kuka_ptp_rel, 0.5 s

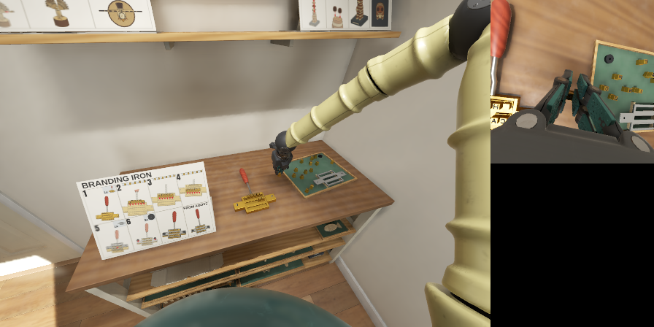R joints 134 14 25 110 -82 -29 60, 776 -118 104, 36 -1 -93, 28 -95 12, 12. Torso joints 655. Base. Camera 135 5 663, 77 6 -64, 7 -100 0

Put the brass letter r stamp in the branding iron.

PTP_REL {A1 -1.96, A2 8.00, A3 6.35, A4 5.77, A5 -0.42, A6 3.65, A7 -39.12}
GRIP(0.2)
